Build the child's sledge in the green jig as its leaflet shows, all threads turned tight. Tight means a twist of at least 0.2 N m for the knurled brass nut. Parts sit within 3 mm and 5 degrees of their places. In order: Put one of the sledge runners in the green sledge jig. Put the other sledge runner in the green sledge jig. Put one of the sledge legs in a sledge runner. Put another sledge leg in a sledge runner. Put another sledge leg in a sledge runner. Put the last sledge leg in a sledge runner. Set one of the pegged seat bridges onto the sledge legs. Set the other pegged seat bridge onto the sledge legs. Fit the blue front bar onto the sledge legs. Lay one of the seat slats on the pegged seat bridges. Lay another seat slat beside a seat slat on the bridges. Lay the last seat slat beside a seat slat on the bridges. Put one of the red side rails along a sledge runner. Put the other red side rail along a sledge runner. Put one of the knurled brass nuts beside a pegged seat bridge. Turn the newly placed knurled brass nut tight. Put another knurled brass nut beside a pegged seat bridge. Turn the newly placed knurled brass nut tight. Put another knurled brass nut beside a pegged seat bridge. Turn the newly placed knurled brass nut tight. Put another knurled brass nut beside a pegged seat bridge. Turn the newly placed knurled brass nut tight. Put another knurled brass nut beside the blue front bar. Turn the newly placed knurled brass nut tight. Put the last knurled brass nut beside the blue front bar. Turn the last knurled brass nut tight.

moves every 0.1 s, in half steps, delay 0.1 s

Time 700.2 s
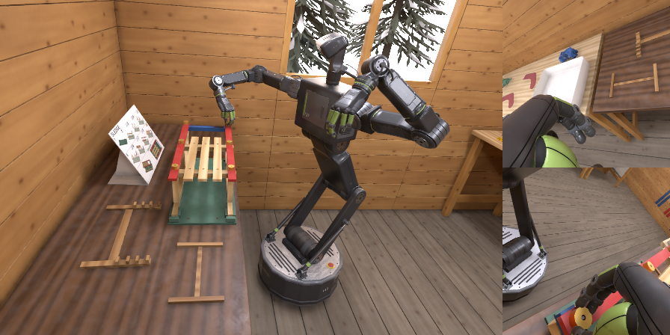C529 R479653654500600500554500416020t515530624i524564625m506565625r491541558l478541552e522599716 L577589479500600500577500564033t516477624i524429626m507429625r490460566l479461560e656586487

R502498498500610502500
R502498498498606500500i499495499r499502499e576530533
R500498498498598500500t501512497
R498498496500590500500m500495498e543514515
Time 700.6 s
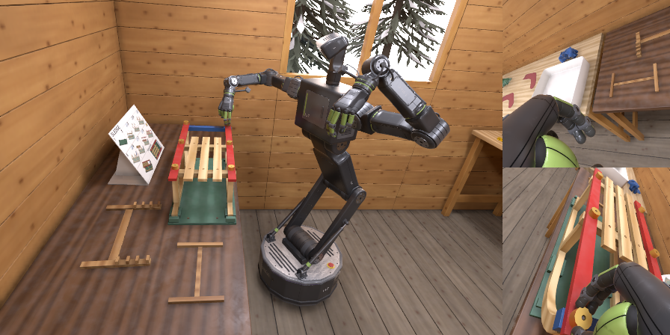C529 R480653654500600500478500403019t515530624i524564625m506565625r490542556l478542551e539605726 L577589479500600500577500564033t516477624i524429626m507429625r490460566l479461560e656586487

R498498498500586500500
R498498498500586500500
R498498498500586500500e494498498
R498498498500590500500
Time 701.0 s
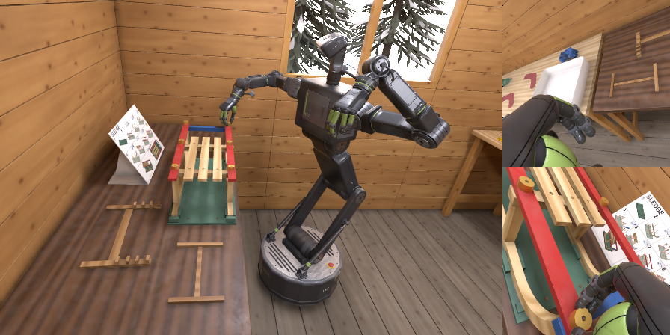C529 R480653653500600500423500436019t514530624i524563625m506565625r490543556l478542551e545607728 L577589479500600500577500564033t516477624i524429626m507429625r490460566l479461560e656586487

R498498498500592500500
R498500500502596500500
R498498500502602500500t502511497
R496498500502608500500t501505499i500498500m500498500
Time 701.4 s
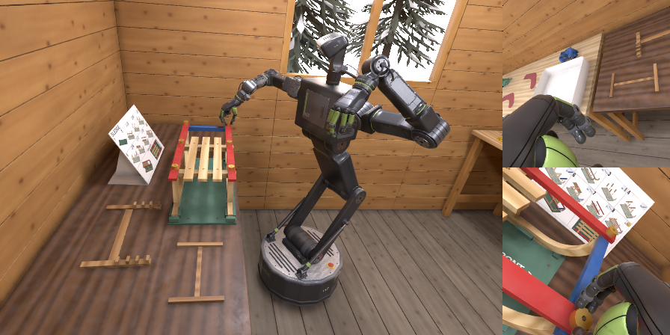C529 R479653653500600499400500497019t514530624i523563625m506565625r490543556l478542551e536604725 L577589479500600500577500564033t516477624i524429626m507429625r490460566l479461560e656586487

R496498502502608500500t500499500i500501500m500501500
R498498502504580500500t500497500i500503500m500503500
R500498502504536498500t500496500i500505500m500504500
hold
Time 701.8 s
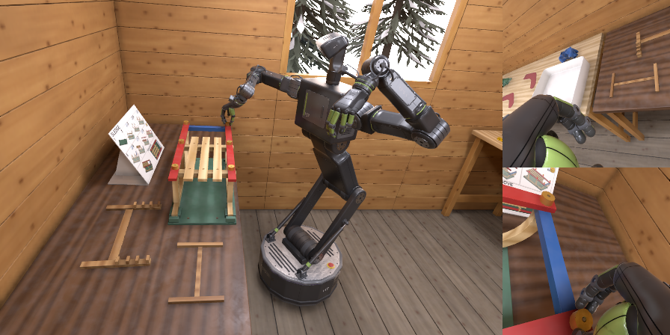C529 R479653653499600499422500563022t513528624i524564625m507567625r490543556l478542551e516598712 L577589478500600500577500564033t516477624i524429626m507429625r490460566l479461560e656586487

Rt501497500i500503500r500499502l500499502
Ri500502500r500499504l501498503
Rt502499500r501497505l501498506
Ri500501500r500499506l500499503
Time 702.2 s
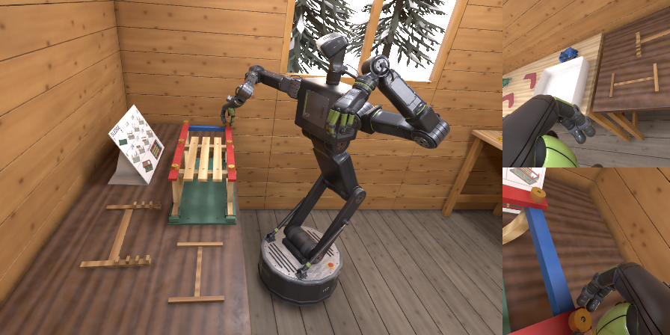C529 R479653653500600500425500566029t514525624i524568625m507570625r490542558l478541553e515597711 L577589479500600500577500564033t516477624i524429626m507429625r490460566l479461560e656586487

R502500502r500500504l500500502
Rr500501503l500500502
Rt500499500r500500502
R502498502r500500502
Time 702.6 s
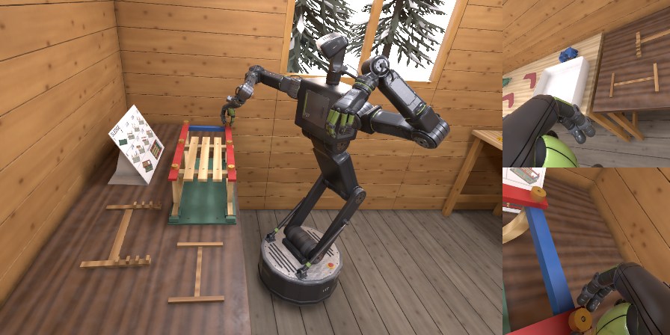C529 R479653653500600500424500566030t515524624i524569625m507570625r490541564l478540557e515597711 L577589478500600500577500564033t516477624i524429626m507429625r490460566l479461560e656586487

Rl500500502
R502498500500486500500r500500501
R502498500500442500500l501500501
R502500502500402500500
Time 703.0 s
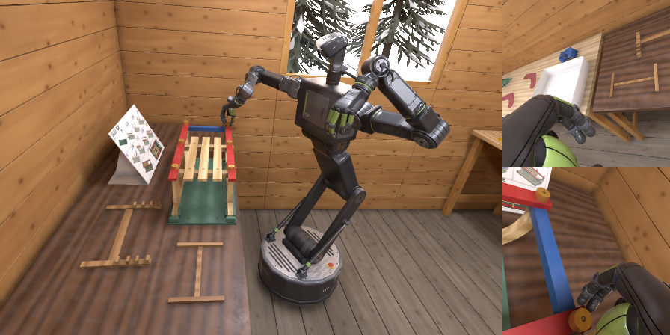C529 R479653653500600500419500558031t515524624i524569625m507570625r490541566l478540559e516598712 L577589478500600500577500564033t516477624i524429626m507429625r490460566l479461560e656586487

R504498504498388500500e617538570
R504496504498390500500e610530559
R502496502498400502500e587504540
R500498502498408502500e562476526
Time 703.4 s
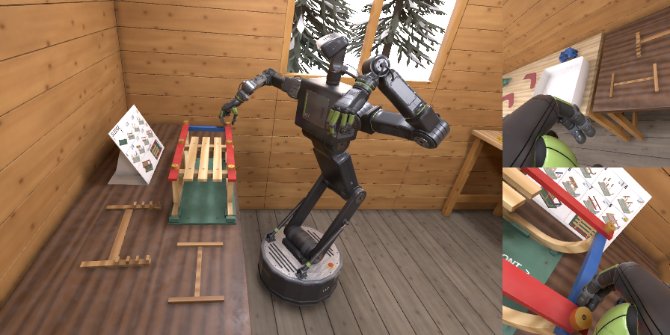C529 R480653653501600501401501483031t515524624i524569625m507570625r490541566l479540559e536604725 L577589479500600500577500564033t516477624i524429626m507429625r490460566l479461560e656586487

R498498500498414500500e539468513 Le502498502
R496496500498418502500
R498498502498422502500
R498496502498422500500t500506500i500496500m500495500
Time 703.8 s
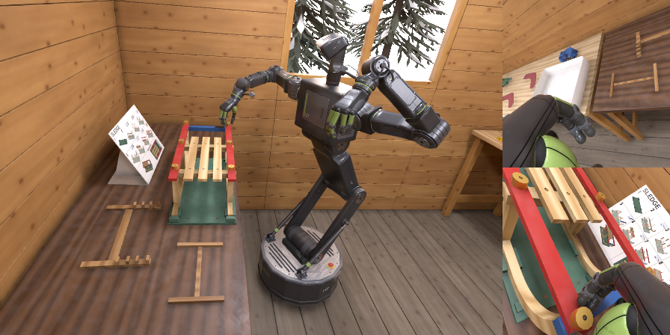C529 R480653653500600501430500429031t515524624i524569625m507570625r490541566l479540559e545599728 L577589478500600500577500564033t516477624i524429626m507429625r490460566l479461560e656586487

R500500502498416500500t500509500
R500498500498414500500t500504500i500496500m500495500
R500498498500428500500t500503500i500496500m500500499
R502498498500460500500i500499500m500498499
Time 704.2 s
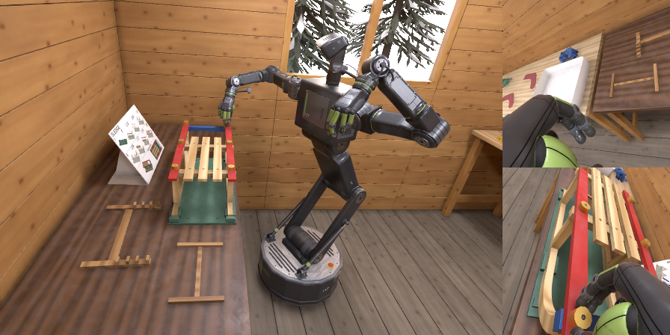C529 R479653654500600500482500402022t515529624i524566625m506566626r490541566l479540559e539599726 L577589479500600500577500564033t516477624i524429626m507429625r490460566l479461560e656586487

R502498500t501512497i499495499m500494498r500500498l500500499
Rt502521493i499492497m499490496r500500497l500500497
Ri499491497
R502498500500514500500t502520493i499490497m499489496r500500497
